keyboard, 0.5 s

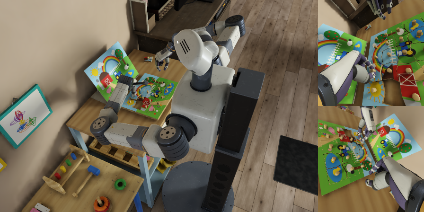R -29 1023 1242, -3 100 -1, -96 -4 -26, 8, tips 15 30 125, 16 64 125, 6 43 74, -10 40 66, -21 39 60. L -198 1064 1076, 0 100 4, 0 4 -100, 1, tips 15 -35 124, 16 -57 125, 6 -45 63, -10 -43 56, -22 -42 51. Base. Camera 1108, -4 74 67, 100 5 0

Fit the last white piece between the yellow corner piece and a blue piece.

R> a49 f13 w106 x1 L> f8 x1 thumb -2 11 3 index -1 -11 3
